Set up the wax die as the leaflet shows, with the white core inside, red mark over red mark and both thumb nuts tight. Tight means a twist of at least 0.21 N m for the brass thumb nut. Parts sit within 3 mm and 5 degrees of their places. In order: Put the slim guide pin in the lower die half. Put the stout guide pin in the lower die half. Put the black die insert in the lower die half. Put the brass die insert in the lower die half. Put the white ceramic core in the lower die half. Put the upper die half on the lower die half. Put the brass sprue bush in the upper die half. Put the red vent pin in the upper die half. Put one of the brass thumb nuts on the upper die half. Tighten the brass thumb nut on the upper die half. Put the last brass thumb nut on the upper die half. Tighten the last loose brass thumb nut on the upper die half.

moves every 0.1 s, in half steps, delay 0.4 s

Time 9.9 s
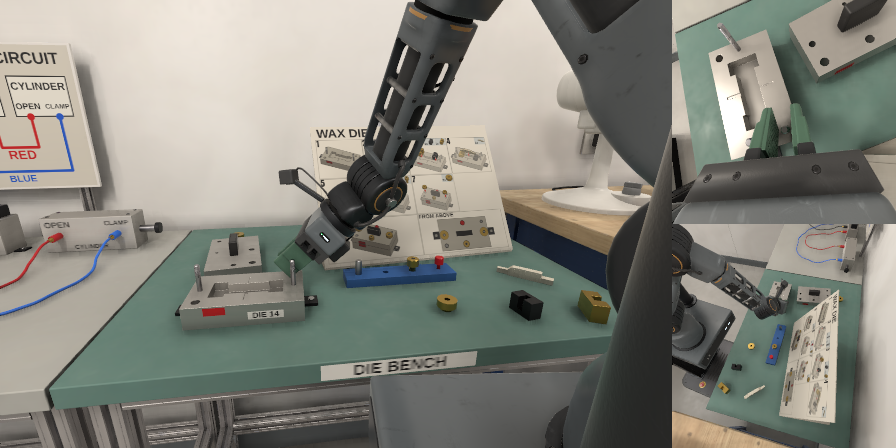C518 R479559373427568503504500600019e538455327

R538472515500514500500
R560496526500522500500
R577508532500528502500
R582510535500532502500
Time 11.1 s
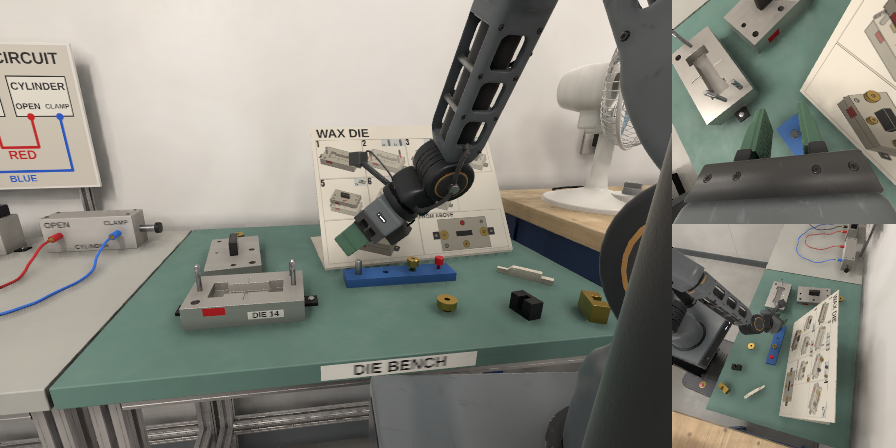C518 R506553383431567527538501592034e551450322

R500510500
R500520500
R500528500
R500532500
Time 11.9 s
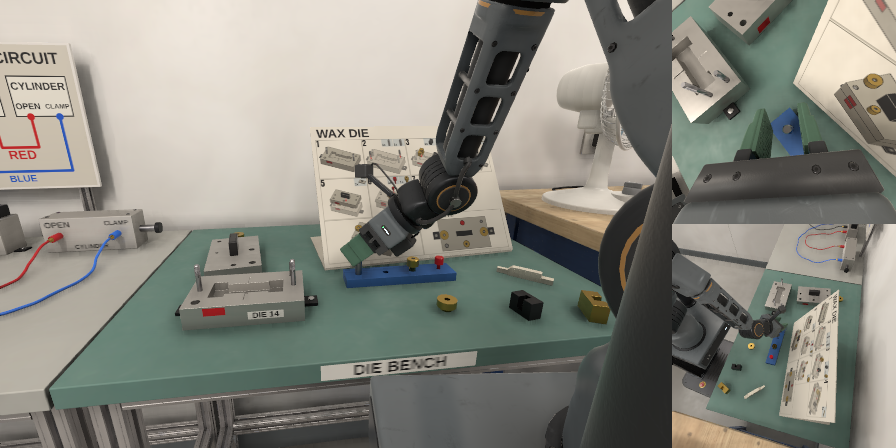C518 R507559384432567529540501592034e550452325

hold
R500500500500500498466
hold
hold
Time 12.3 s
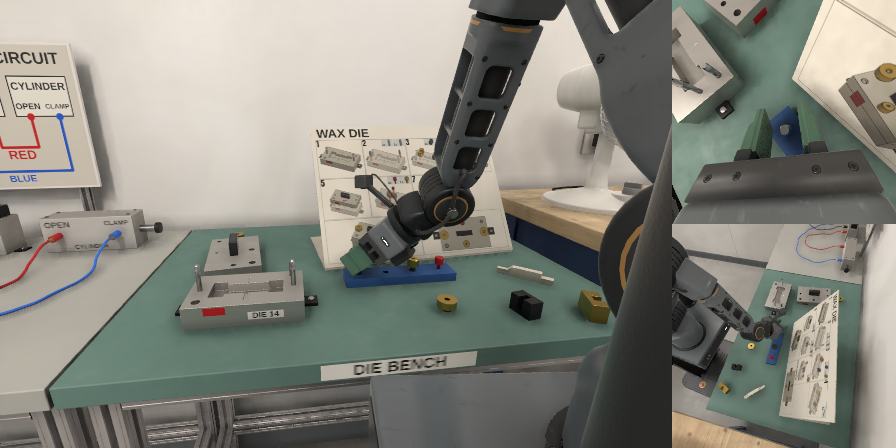C518 R507563384432567529540501592034e550454329

hold
hold
hold
hold
hold
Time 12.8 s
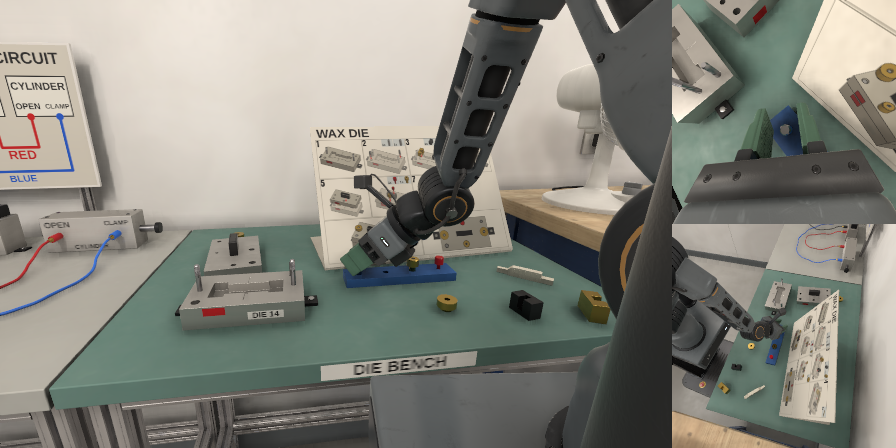C518 R507563384433568529540500592023e549454329

hold
hold
R500490500
R500478500
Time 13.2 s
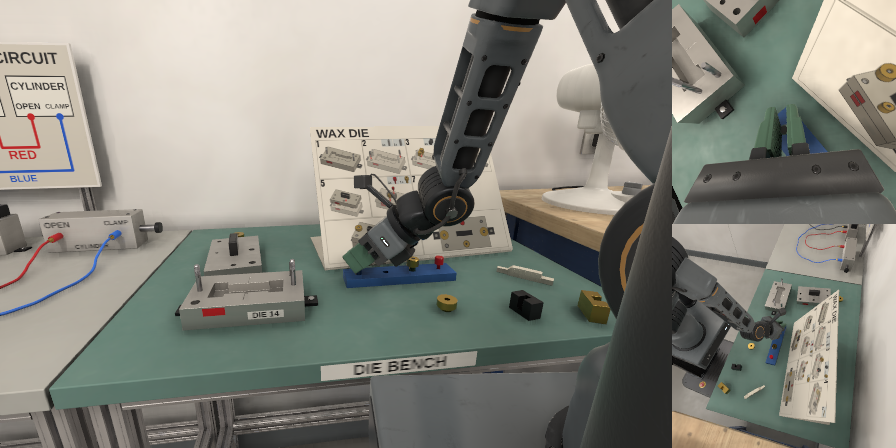C518 R507563384433568529540500592011e549454329

R500458500
R498444498
R493428494500498500500
R480426487500494500500
R454444475500488500500
R431468462500482502500
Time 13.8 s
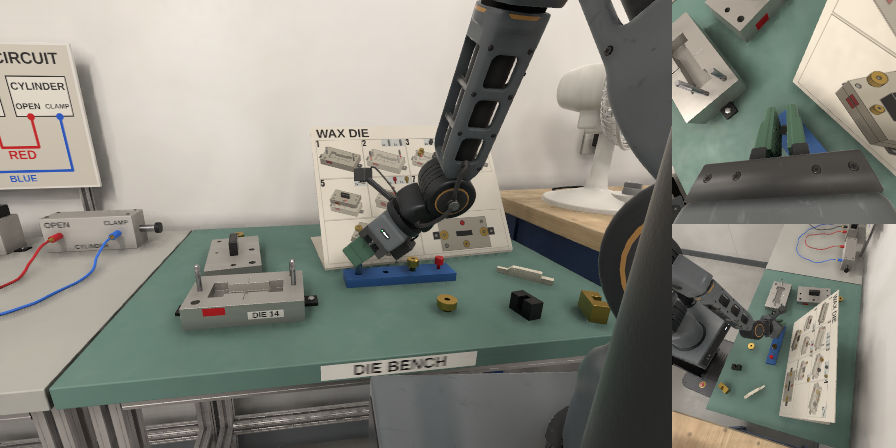C518 R507558384433568529540500592011e550452325

R414484454500478502500
R409490449500476500500
R408492446500474500500
R408492446500474502500
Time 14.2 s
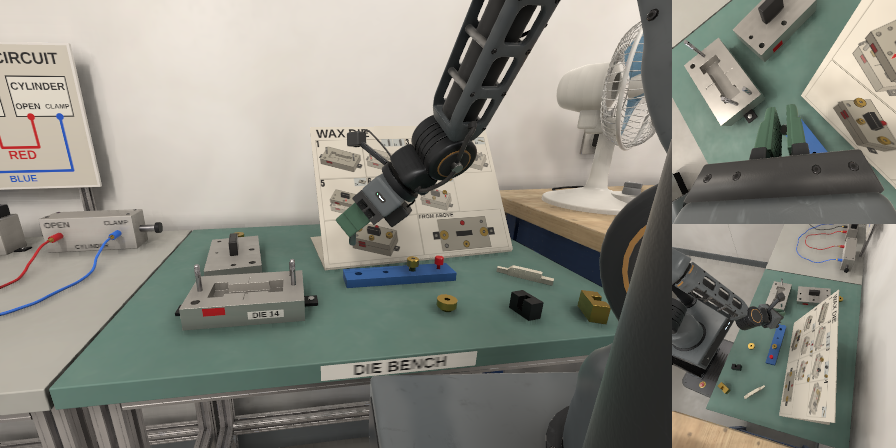C518 R502544381432568526536500593011e551446313

R407492448500474502500
R407492448500474500500
R407494448500476500500
R409494449500476502500
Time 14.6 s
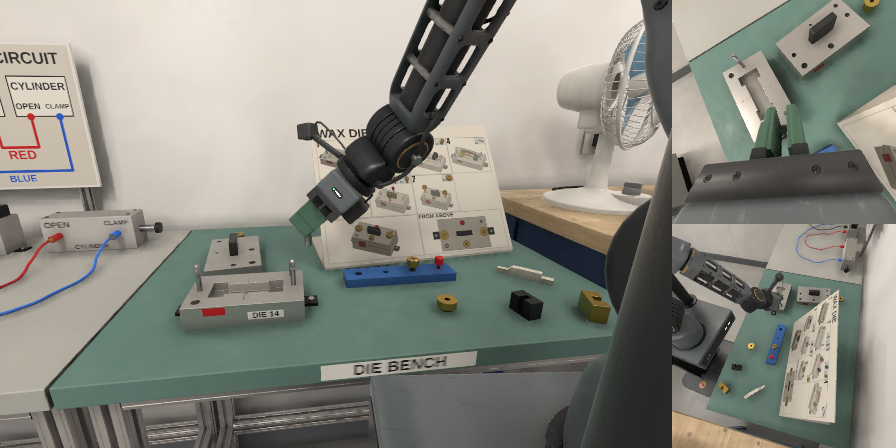C518 R481541370428568513518500598011e545446311

R414498452500476502500
R425504459500480500500
R449522470500486500500
R472538486
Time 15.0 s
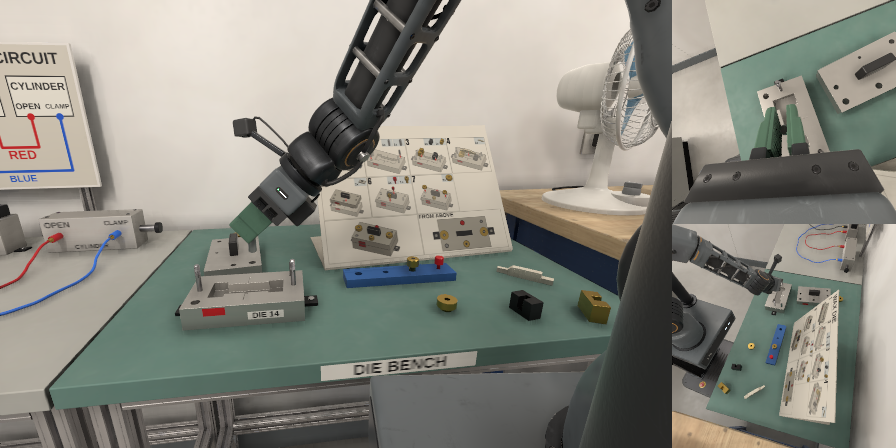C518 R464540360427568501502500600011e540448311

R491550496
R498552500500498500500
R500542500
R502526502
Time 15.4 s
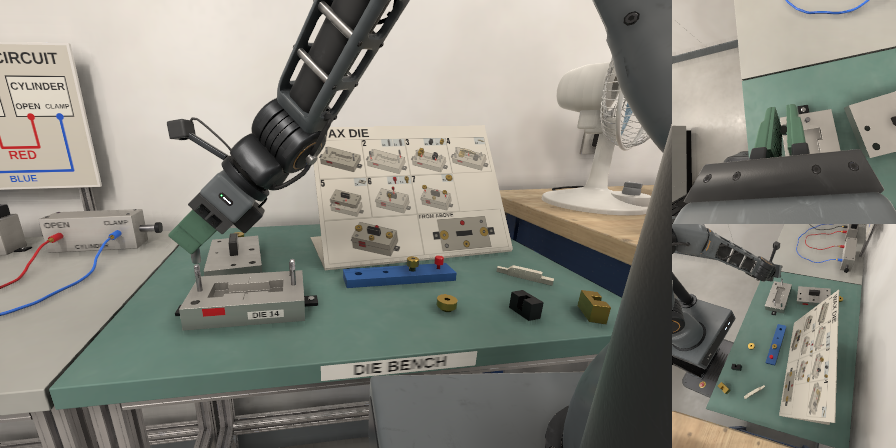C518 R448543351427568490487500599011e530452314

R502512500
hold
hold
R500500500
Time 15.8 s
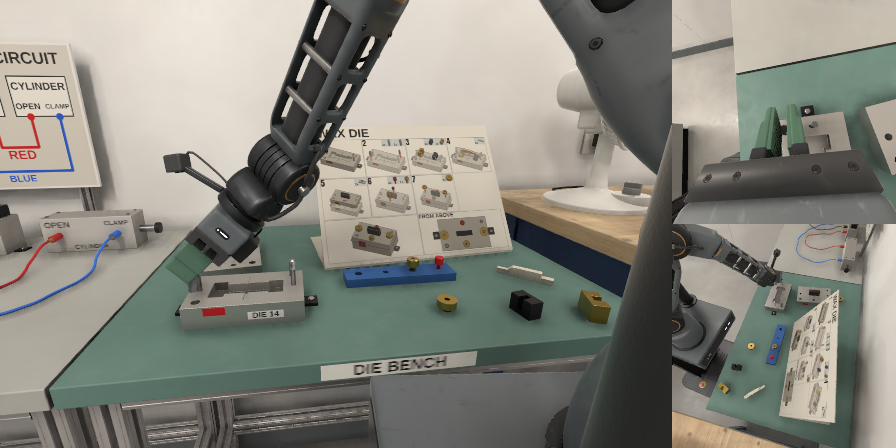C518 R447552351427568489486501599011e526455318

hold
R500504500
R500508500
R500508500
R500506500
R500506500
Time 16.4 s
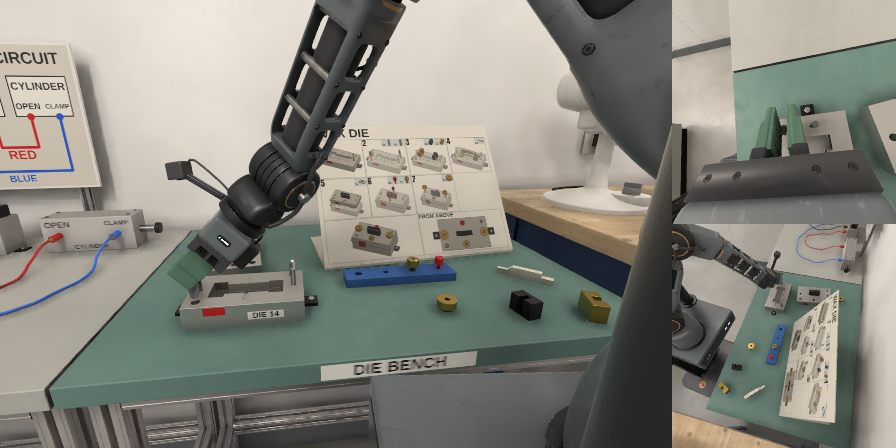C518 R447553351427568490486500599011e526456318

R500508500
R500508500
hold
R500502500
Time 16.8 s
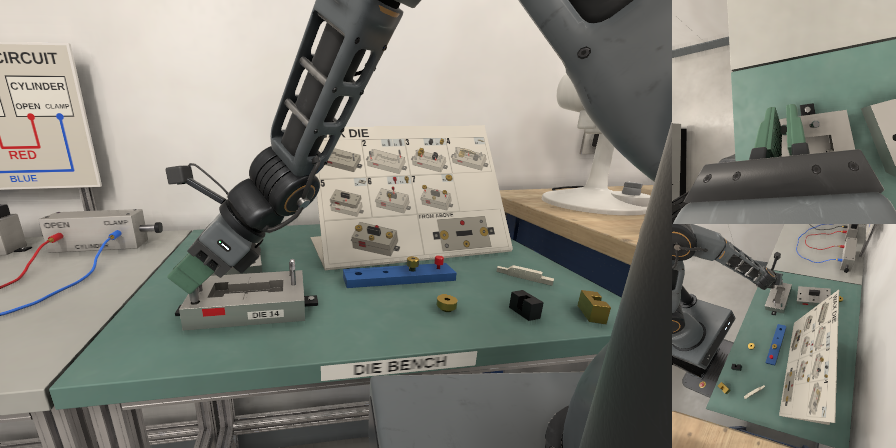C518 R447555351427568489486500599011e525456318

hold
hold
hold
R500504500
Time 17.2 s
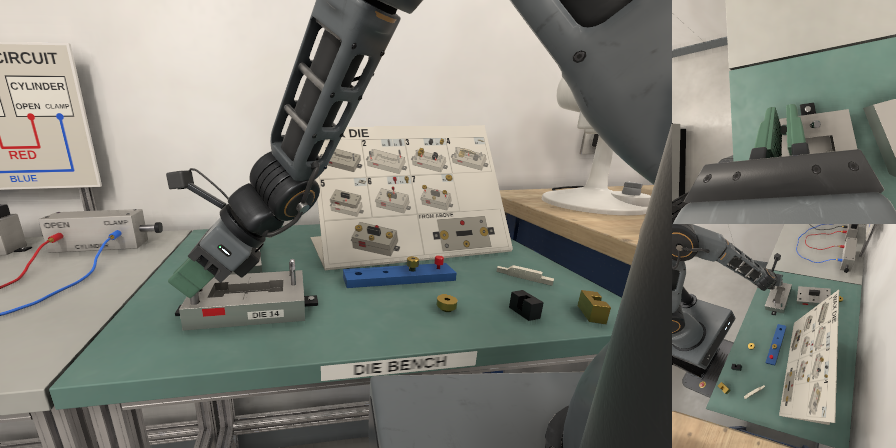C518 R447556351427568489486500599011e524457319

R500510500
R500512500
R500510500500500500514
R500506500500500500511
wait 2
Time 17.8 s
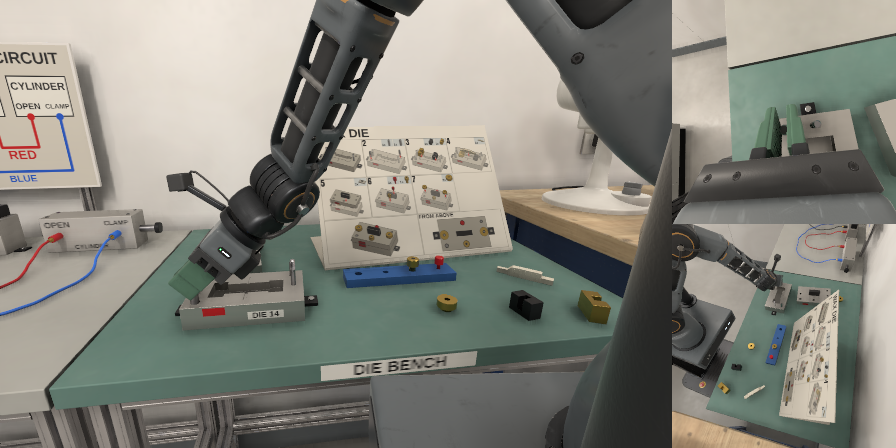C518 R447558351428568489486500599011e523458320

hold
hold
hold
hold
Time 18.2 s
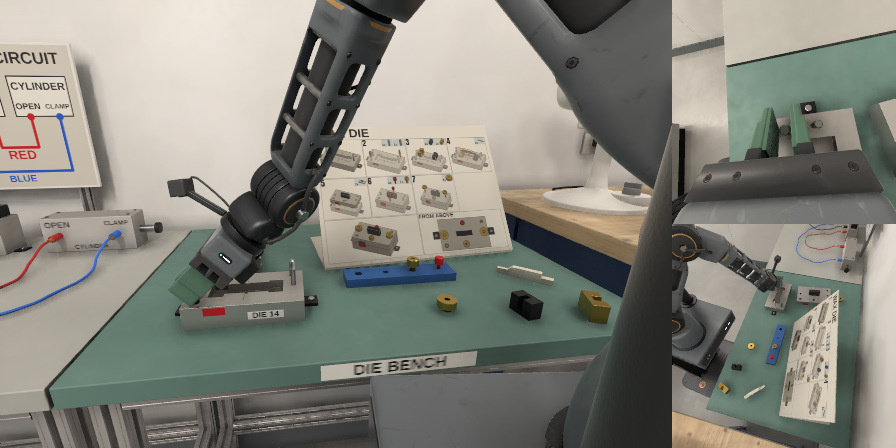C518 R447559351428568489486500599022e523458320

hold
R502486500
R502470500
R504446499
R513434499
R537448500
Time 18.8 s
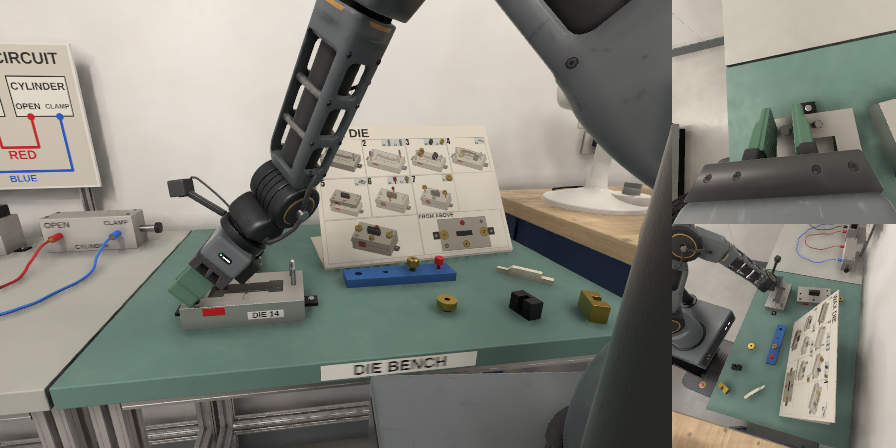C518 R447559351428568489486500599022e523458320

R567474505500498500538
R589494506500496500500
R603502505500496500500
R608508504500496498500
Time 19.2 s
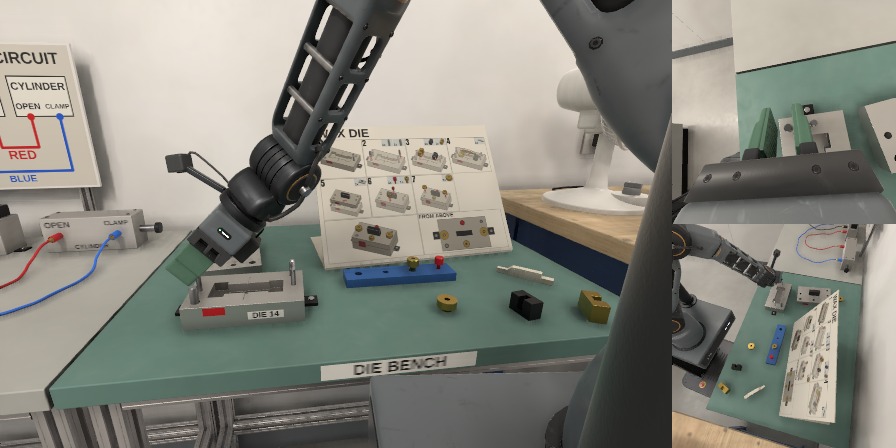C518 R448549351427568490486500599022e528453316

R609508506500496498500
R609508506500494500500
R610508504
R610508504500496498500
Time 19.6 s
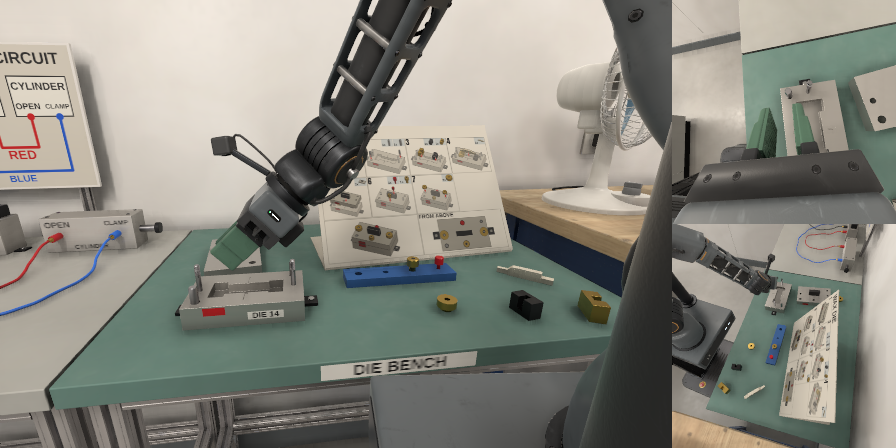C518 R469546352428568488484500599032e541448312

R610508504500496498500
R609508506500496498500
R609508506500494498500
R610508504
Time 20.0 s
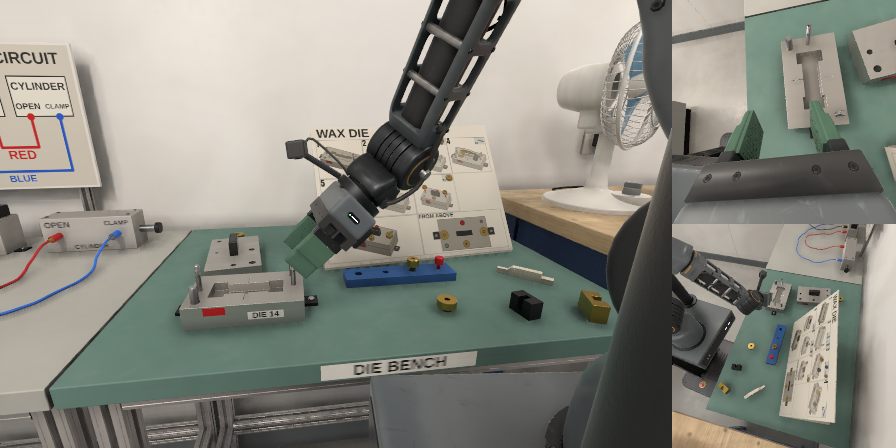C518 R489547352428568486482500598060e547446311

R610508504498496498500
R610508504498496498500
R609508506500494498500
R610508504
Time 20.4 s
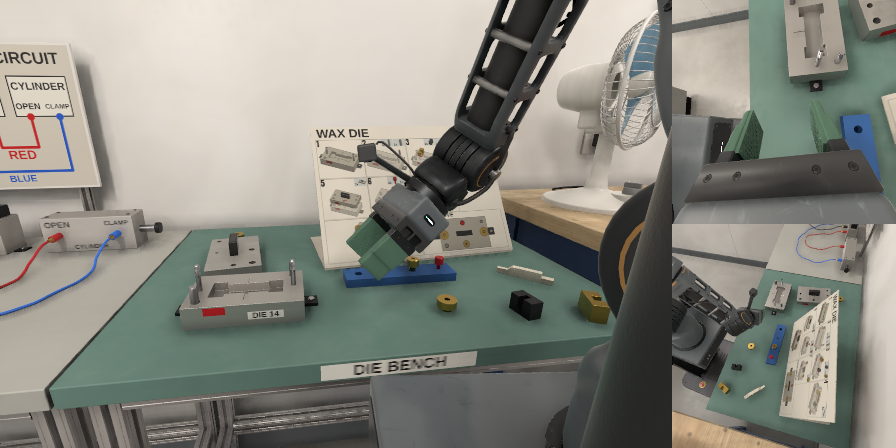C518 R512548353428568485479500598060e555445311

R609508506500496498500
R609506506498496498500
R605508505498494498500
R585516503
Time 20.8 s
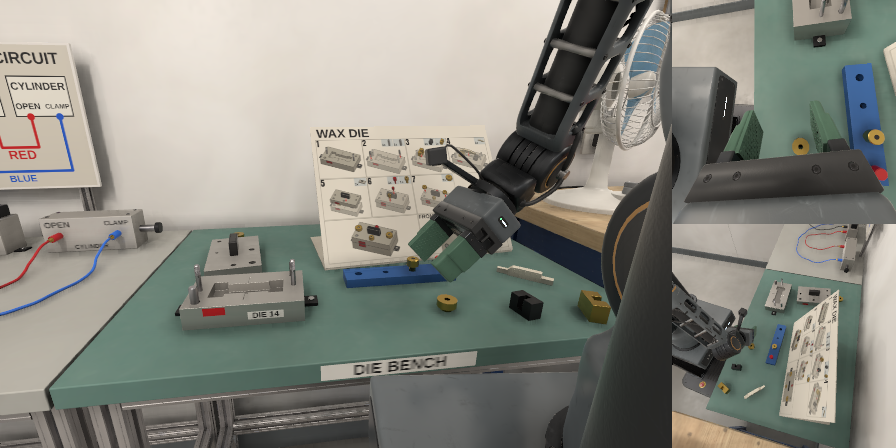C518 R538549354429568482475500597060e564446314

R561526503
R532532503
R512534503
R502524500
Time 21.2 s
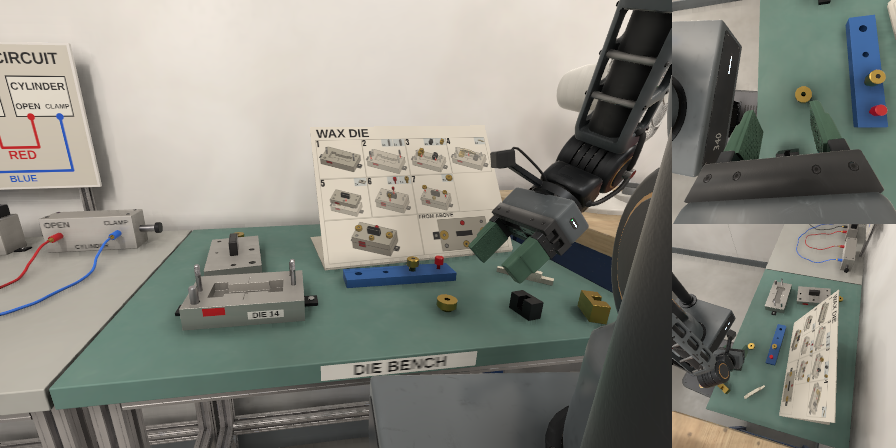C518 R560551355430569480473500596060e573449318

hold
hold
hold
R500508500
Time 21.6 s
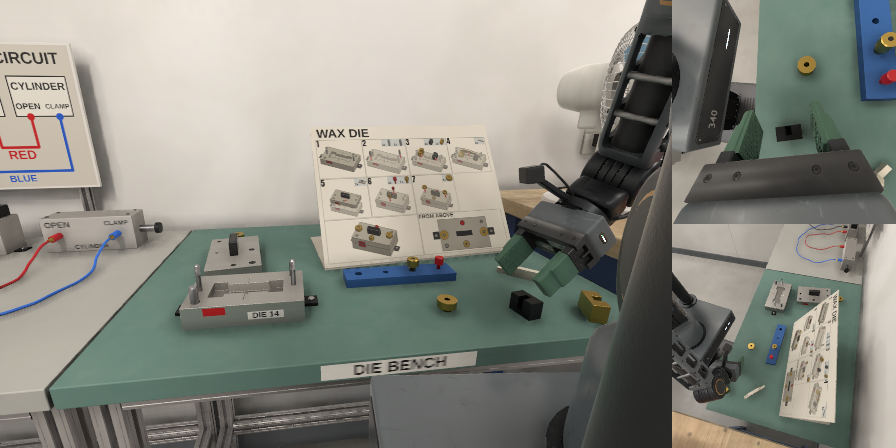C518 R566557355430569480472501596060e577453323

R500516498
R500522500
R500522500
R500520500
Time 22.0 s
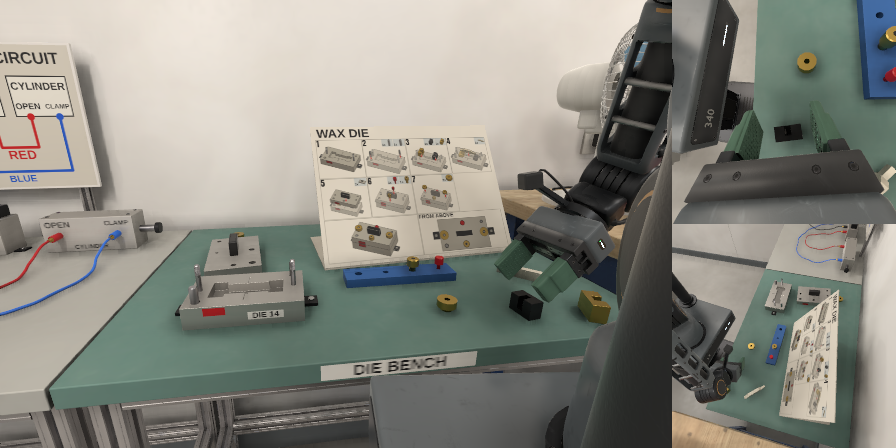C518 R566558355431569480472500596060e577453323

R500514500
R500508500
hold
hold
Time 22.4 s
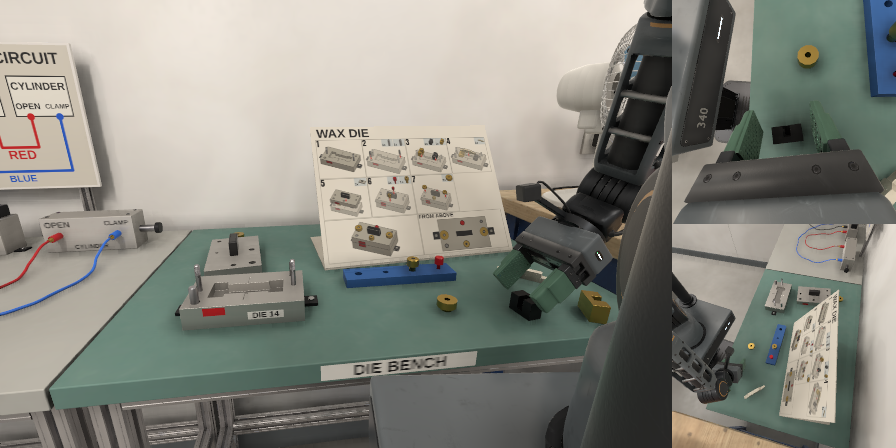C518 R566563355430569480472501596060e579455327

R500500500500500500460
R500500500500500500460
R500500500500500500460
R500500500500500500460
R500500500500500500460
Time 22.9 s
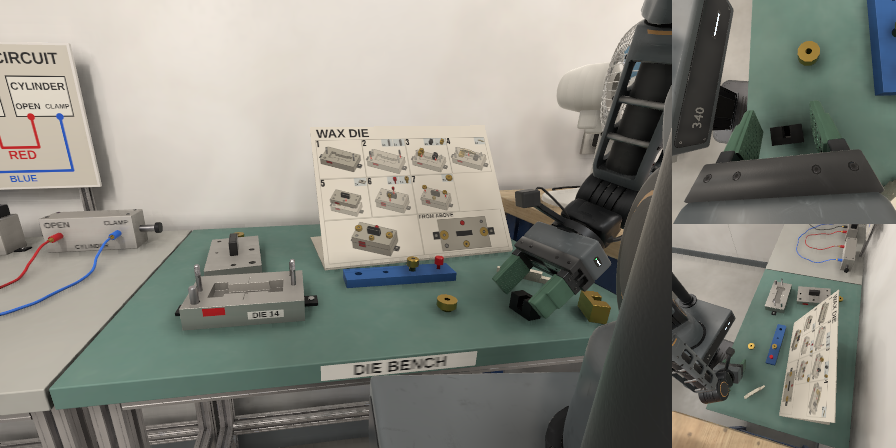C518 R566564355431569480472500596060e580456327

R500500500500500500462
hold
hold
hold
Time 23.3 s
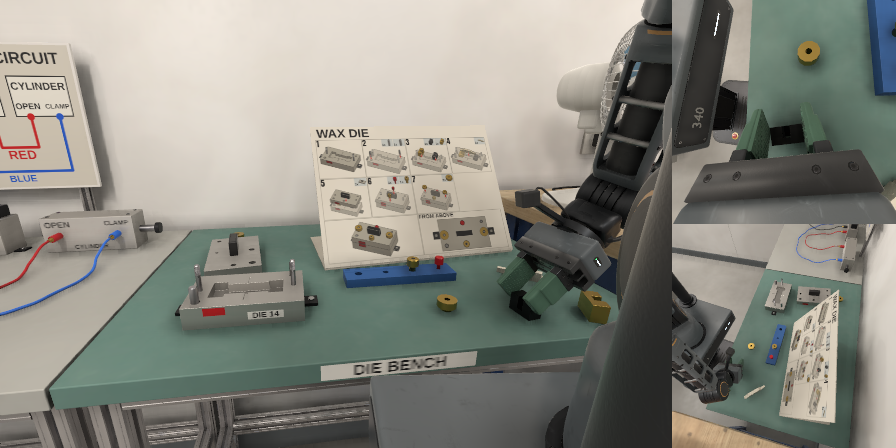C518 R566564355431569480472500596038e580456327

hold
R500474500
R496452501
R477448501
R454460502500502500500
R429472505
R410478506500504502500
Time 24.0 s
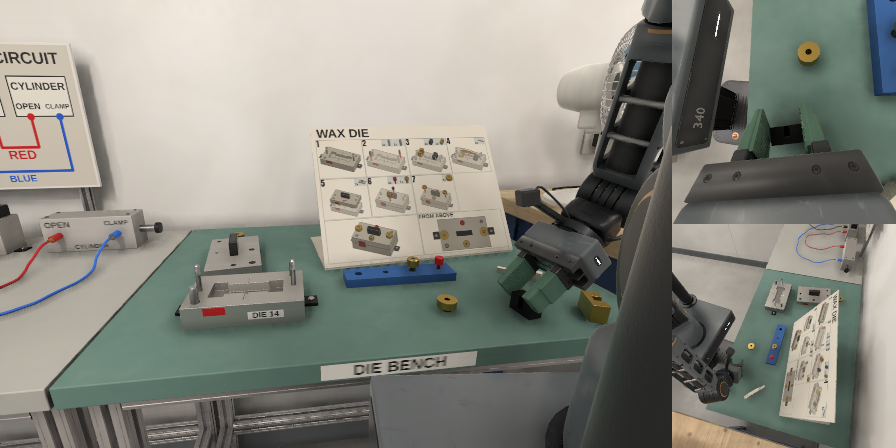C518 R566560355431569480472500596038e578453324

R400482508500506502500
R396482507
R396482507502504500500
R398484508502506500500
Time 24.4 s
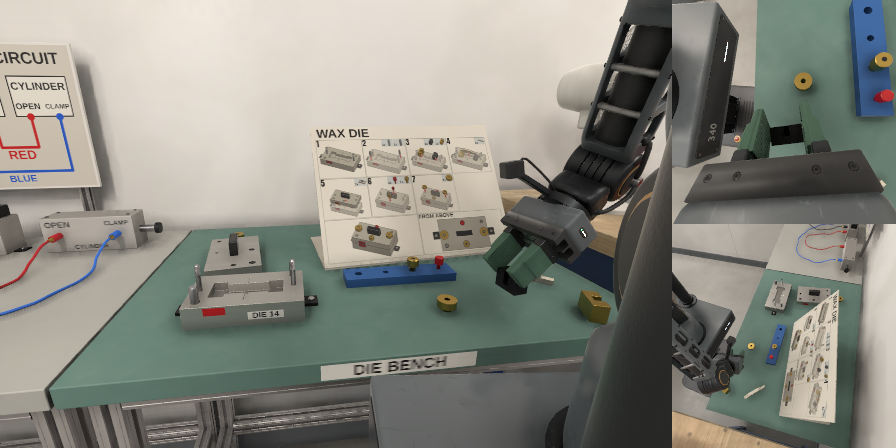C518 R554553356431569480473501596038e569449318

R398484508500506500500
R398482508500506502500
R397480510
R397482510502506500500
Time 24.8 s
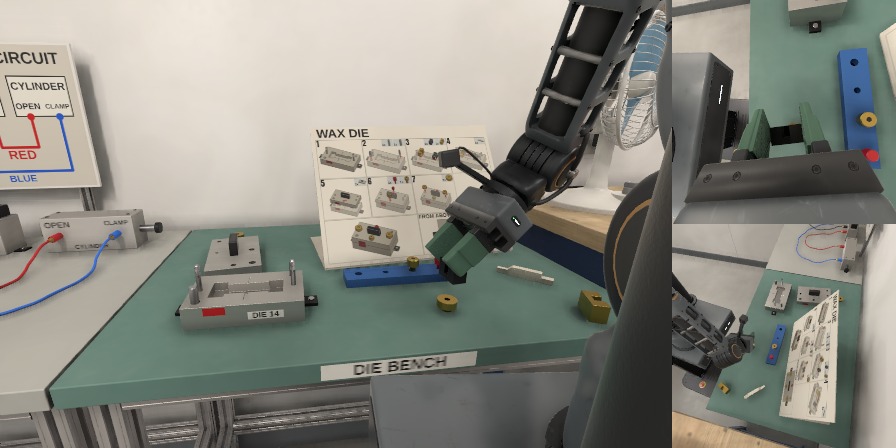C518 R535550357430570482476501597038e562447315

R397482510500506500500
R396482507
R396482507500504502500
R398482508502506500500
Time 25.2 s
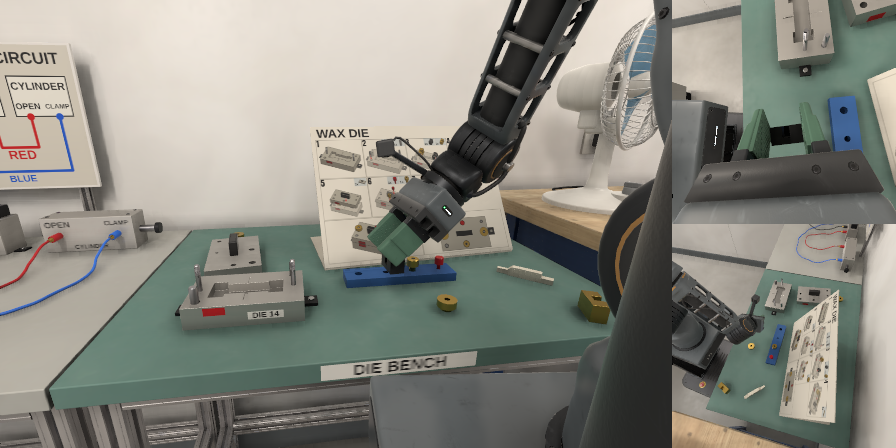C518 R511546359430570485480501598038e554446312

R404486509500506500500
R412492507500504500500
R437512506
R466532505
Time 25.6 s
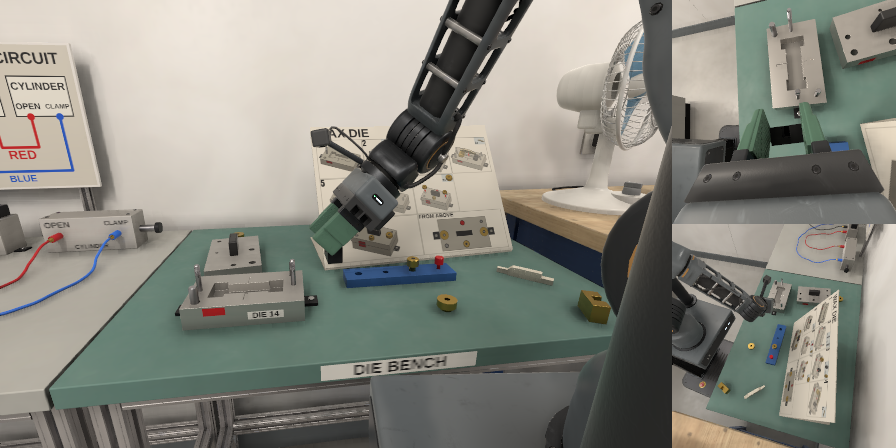C518 R489543361430570487483501599038e547447313

R487546503500502502500
R495550503
R500540500
R502526500
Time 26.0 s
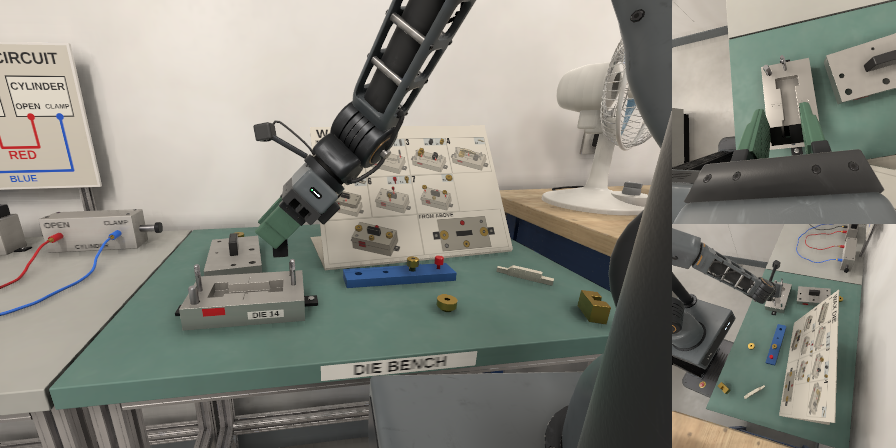C518 R473543362430570489485501599038e540449316

R502512500
hold
hold
hold
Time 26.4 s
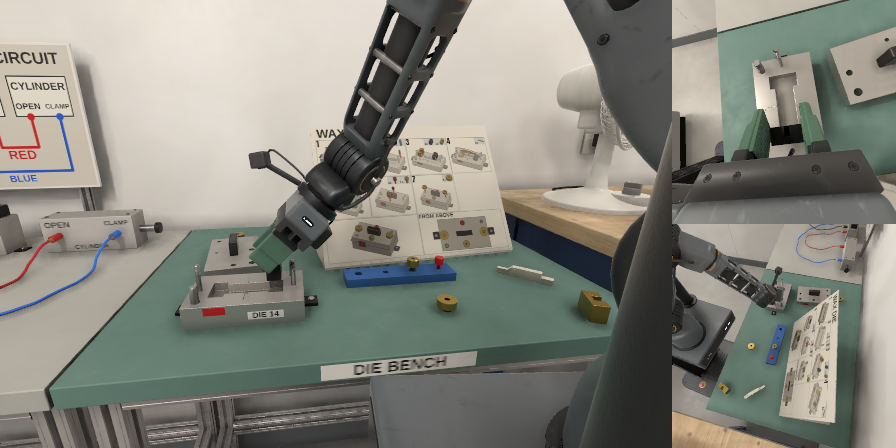C518 R472553362429570489486501599038e537453322

R500504500500500498500
R500508500
R500508500
R502506500
R502506500
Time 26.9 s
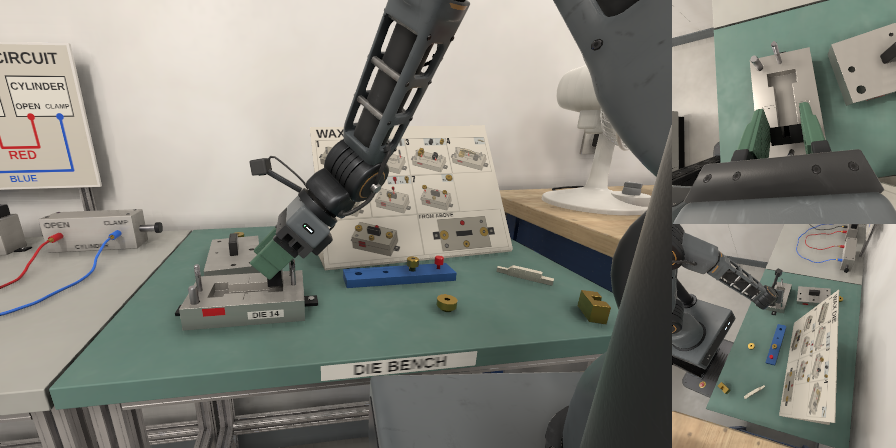C518 R472554363429570490486501599038e537453322

R500508500
R500506500
R500504500
hold
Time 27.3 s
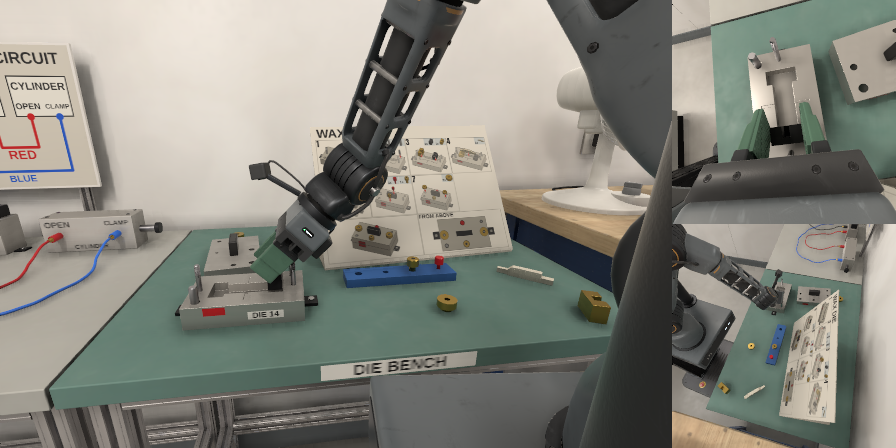C518 R472556363430570490486501599038e536454323

hold
hold
R500504500
R500510500
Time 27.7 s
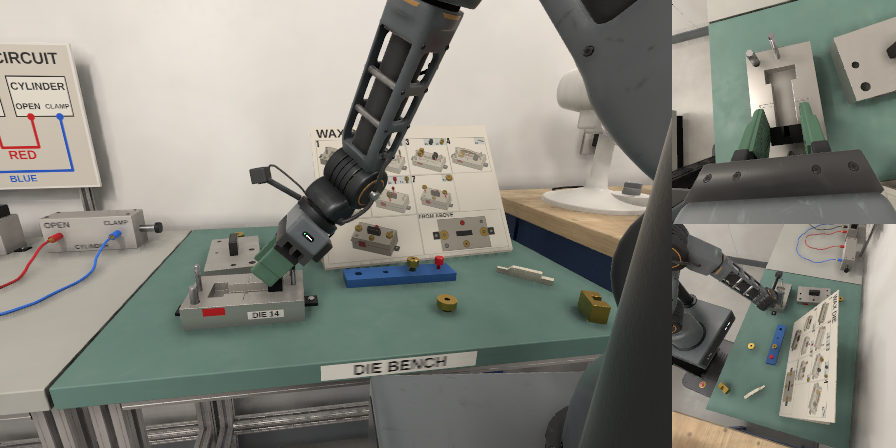C518 R472557363430570490486501599038e536454324

R500512500
R500510500500500500514
R500506500500500500508
hold
hold
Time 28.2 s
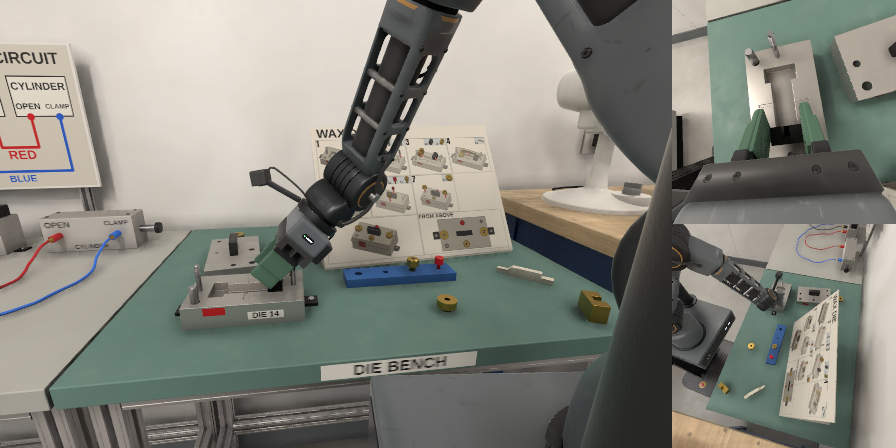C518 R472558363430570490486501599038e535455324

hold
hold
hold
hold
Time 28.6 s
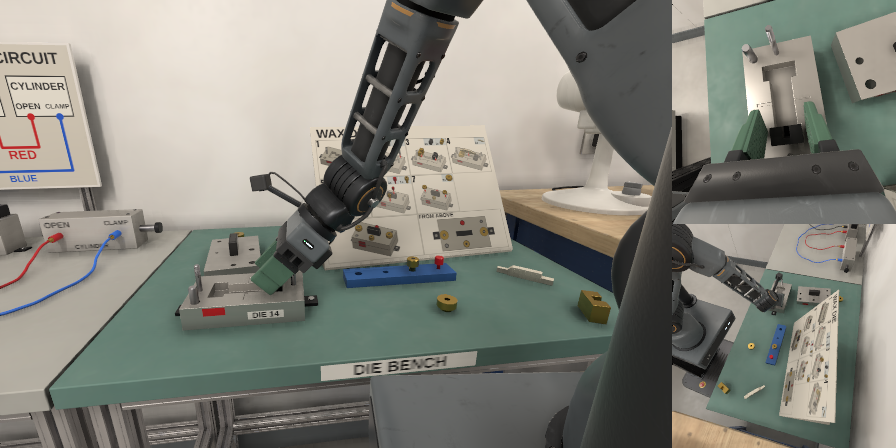C518 R472559363430570490486501599051e534455325

R502486500
R502470500
R504448499
R509438498
R531450497500504500500
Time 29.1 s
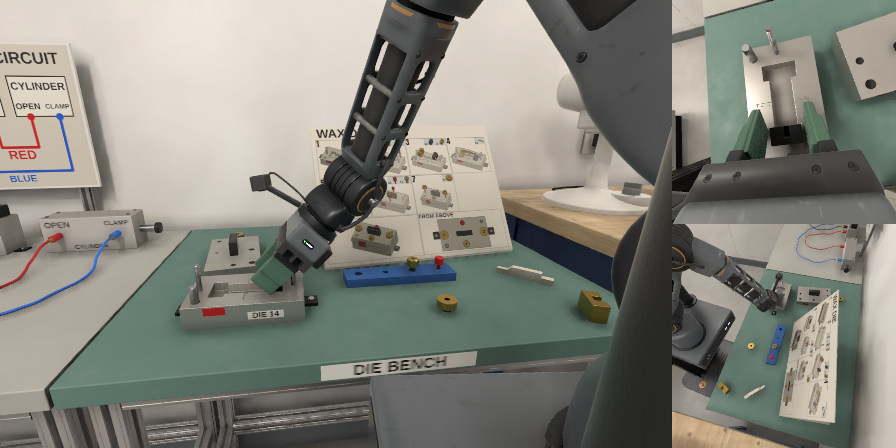C518 R472559363430571490486501599046e535455325

R558474497500506500522
R583496496500508500500
R597506497500510500500
R603510497500512500500
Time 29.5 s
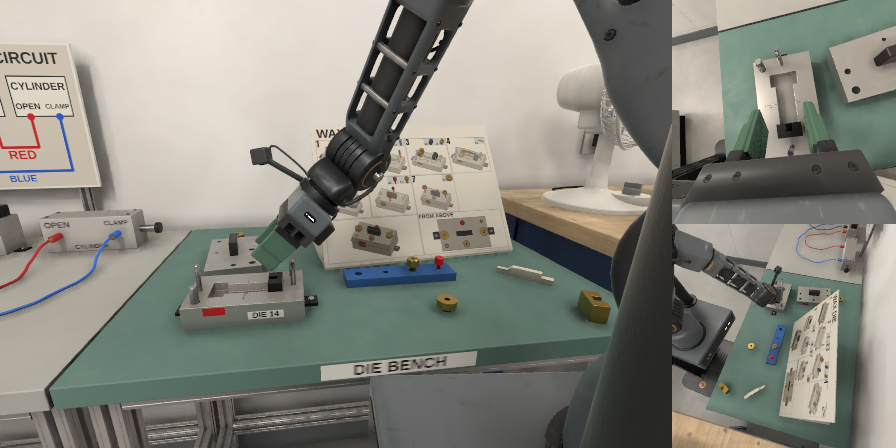C518 R475548362430571491487500599046e540450317

R604510495500510500500
R604512495500510500500
R604512495500512500500
R604512495500512500500
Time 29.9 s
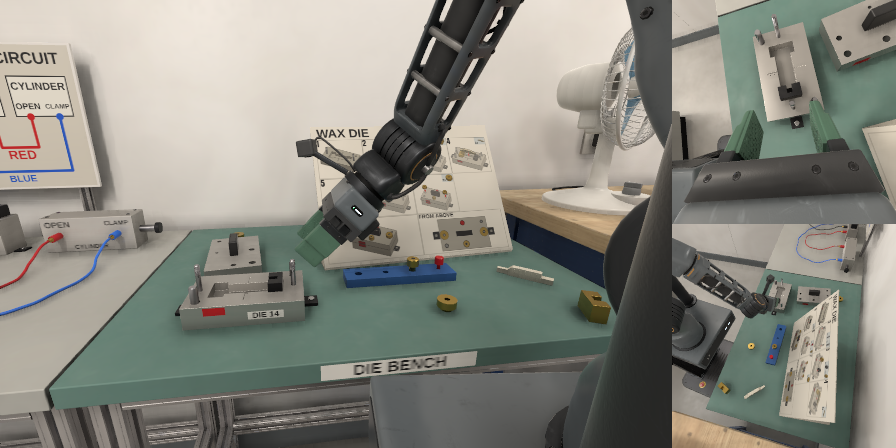C518 R495547362429570496495500600068e549446313

R606512495500510500500
R606512495500510498500
R606512495500510498500
R604510495500510500500
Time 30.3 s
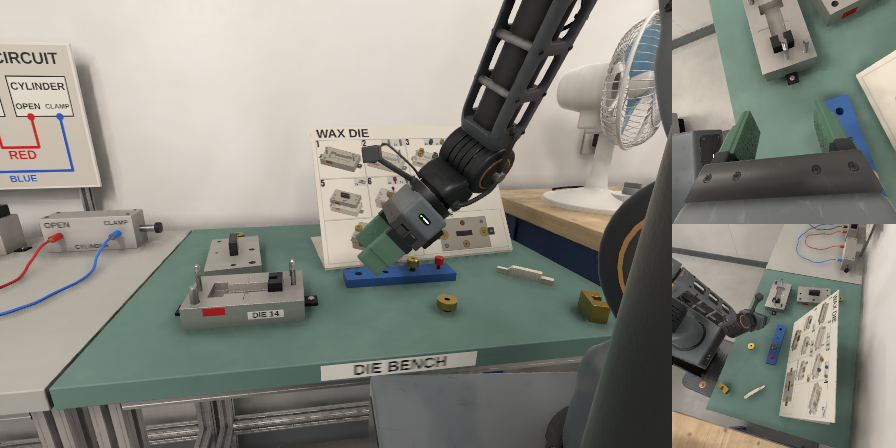C518 R516549360428569502503500600068e556445310

R603512497498512500500
R605512497498512498500
R606510495500510498500
R606510495500510500500
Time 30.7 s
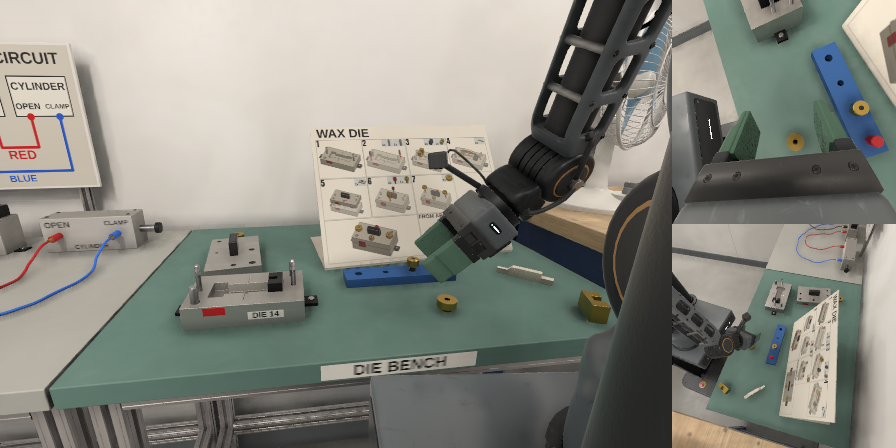C518 R538551359428569508510500599068e564445310

R605512497500512500500
R605512497500512500500
R606510495500510498500
R601510496498510498500
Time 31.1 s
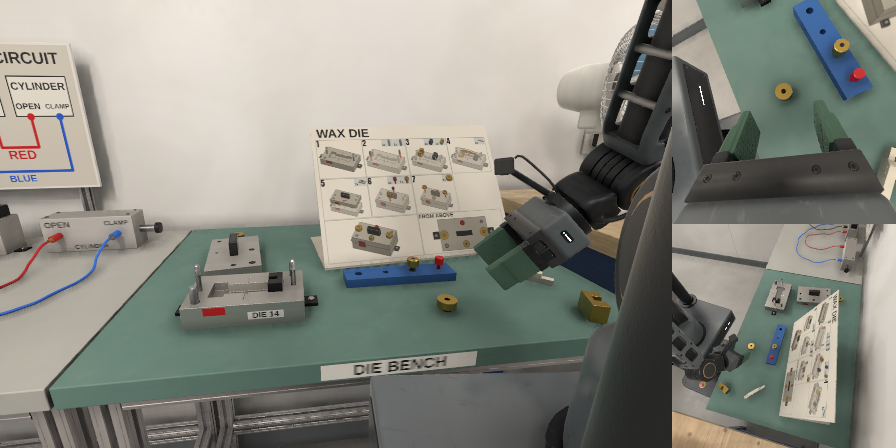C518 R558553358429569513518500598068e570446311

R593510496498510500500
R570512497500506500500
R543514499500504500500
R518510502
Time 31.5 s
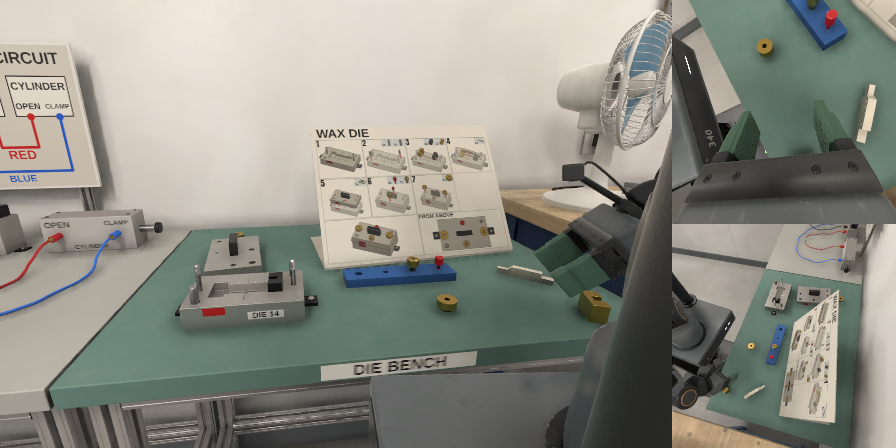C518 R580555356430569519526500597068e580449313

hold
R500500500500500498500
hold
R500502500
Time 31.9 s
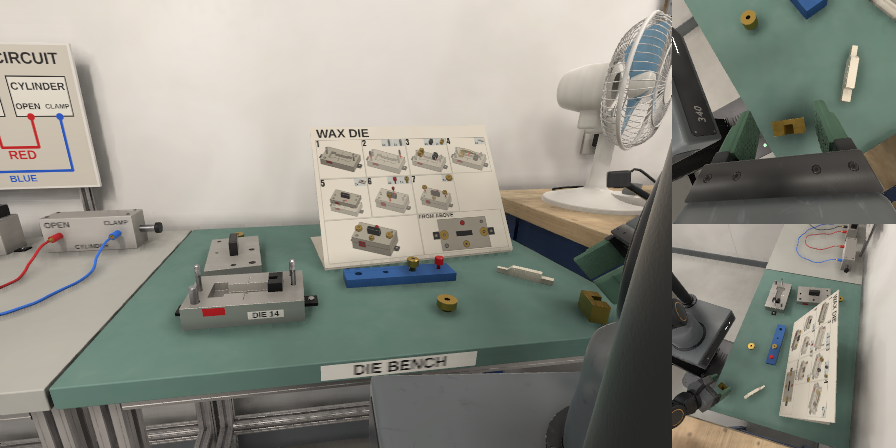C518 R592557356431569522530501595068e589453314

R500508500
R500516500
R500522500
R500522500
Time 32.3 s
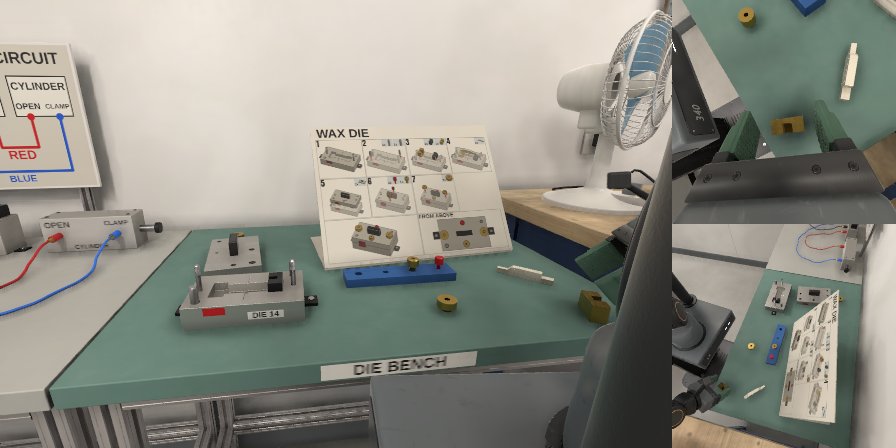C518 R592558356431569522530500595068e589453314

R500520500
R500514500
R500508500
hold
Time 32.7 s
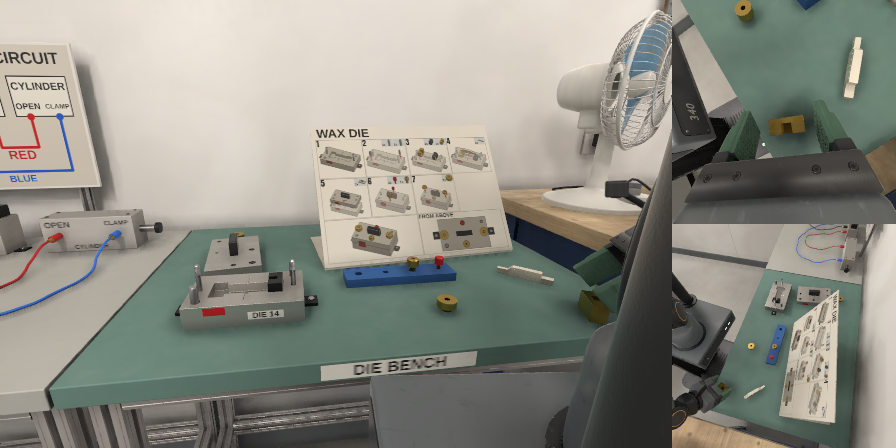C518 R592562356431569522530500595068e592455316

hold
R500500500500500500460
R500500500500500500460
R500500500500500500460
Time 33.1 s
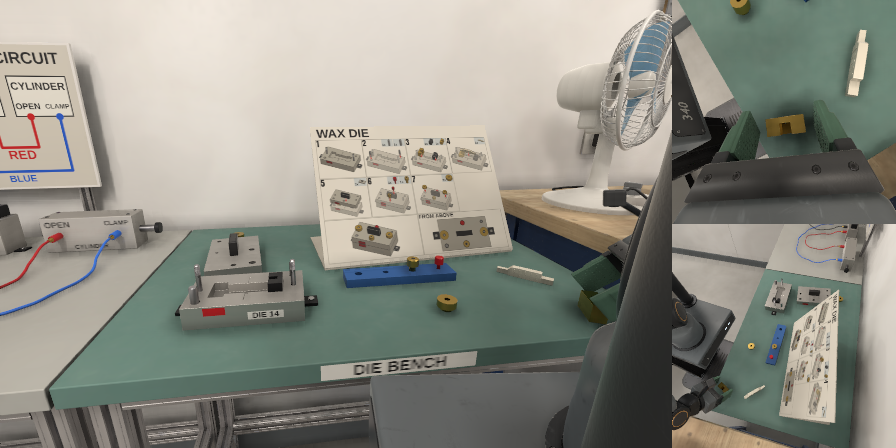C518 R592564356431569522530500595068e593456317

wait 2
R500498500500500500460
R500498500500500500460
R500500500500500500460
R500500500500500500490
R500500500500500500490
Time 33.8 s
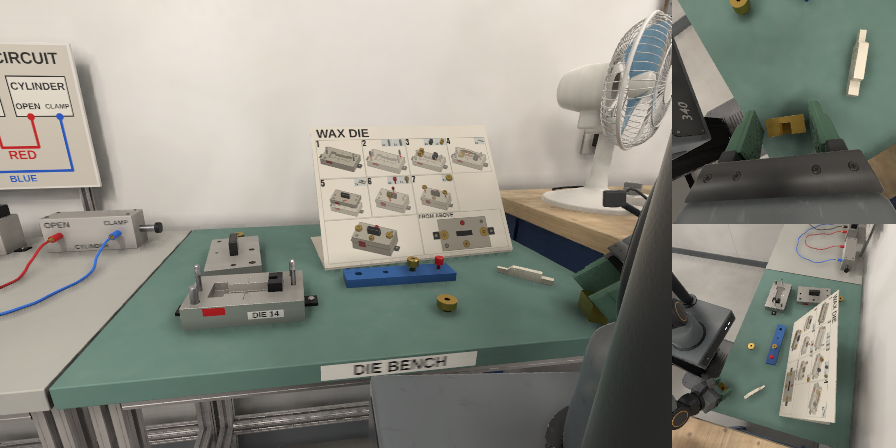C518 R592564356431569522530500595048e593456317

R500500500500500500490
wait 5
R500476500
R496454499
R480444499500498500500
R459452501500496500500
